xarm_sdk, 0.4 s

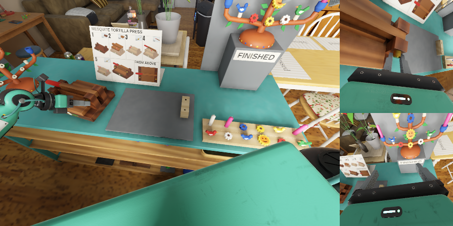R 412 -463 477, 83 -21 -51, -28 -96 -5, 110. L 624 233 101, 36 -63 -69, -52 -75 41, 21. Base. Camera 124 -22 559, 58 -18 -80, -29 -96 0
right.set_servo_cartesian([412.2, -462.6, 476.8, -174.4, -59.0, -21.0])
right.set_gripper_position(850)
left.set_servo_cartesian([623.7, 232.6, 100.9, 149.2, -36.5, -15.4])
left.set_gripper_position(160)
base.move(0.0, 0.0, 0.0)

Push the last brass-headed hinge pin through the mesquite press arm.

right.set_servo_cartesian([412.5, -463.3, 476.4, -174.3, -59.0, -21.0])
left.set_servo_cartesian([621.5, 235.7, 102.7, 149.1, -36.4, -15.4])
left.set_gripper_position(276)
base.move(0.1, -0.1, 0.0)
